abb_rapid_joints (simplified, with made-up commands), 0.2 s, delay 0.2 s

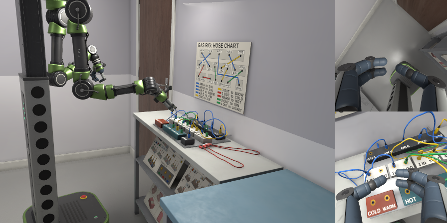R joints 23 -5 105 50 -64 63, 578 -344 975, 68 -23 -69, -37 -93 -6, 16, tips 0 -18 130, 12 17 131, -12 16 131. L joints 26 -14 140 27 -110 100, 359 341 1058, 10 33 -94, 48 -84 -24, 16, tips 0 17 130, 12 -16 131, -12 -16 130. Torso joints 743. Base. Camera -299 -1572 1334, 54 80 -24, 83 -55 3
T_ROB_R: MoveAbsJ [23.5,-5.4,104.7,50.4,-63.8,63.4], v10, fine, tool0;
T_ROB_R: g_MoveTo 16.5;
T_ROB_R: Set_thumb [0.0,-17.5,129.5];
T_ROB_R: Set_index [11.5,16.6,130.6];
T_ROB_R: Set_middle [-11.5,15.6,130.6];
T_ROB_L: MoveAbsJ [25.8,-14.1,140.5,27.2,-109.6,100.2], v10, fine, tool0;
T_ROB_L: g_MoveTo 16.1;
T_ROB_L: Set_thumb [0.0,17.1,129.8];
T_ROB_L: Set_index [11.5,-16.0,130.7];
T_ROB_L: Set_middle [-11.5,-16.1,130.5];
Set_torso [742.9];
Set_base [0.0,0.0,0.0];

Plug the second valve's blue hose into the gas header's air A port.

T_ROB_R: MoveAbsJ [17.6,-13.2,117.9,41.6,-66.5,47.3], v300, fine, tool0;
T_ROB_R: g_MoveTo 16.3;
T_ROB_R: Set_thumb [0.0,-17.6,130.0];
T_ROB_R: Set_index [11.5,16.4,130.6];
T_ROB_R: Set_middle [-11.5,16.1,130.1];
T_ROB_L: MoveAbsJ [25.8,-14.0,140.4,27.2,-109.5,100.3], v10, fine, tool0;
T_ROB_L: Set_thumb [0.0,17.6,130.0];
T_ROB_L: Set_index [11.5,-15.5,131.1];
T_ROB_L: Set_middle [-11.5,-15.3,130.9];
Set_base [0.0,-0.1,0.0];
